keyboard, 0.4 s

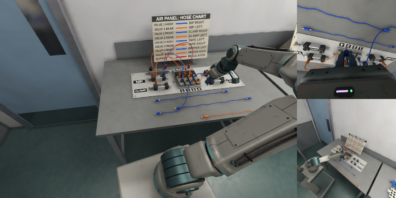R 349 520 571, -15 95 29, -88 1 -47, 13. Base. Camera 657, 0 77 64, 100 0 0

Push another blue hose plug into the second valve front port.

> a63 f2 w42 i16 e16 j5 x13
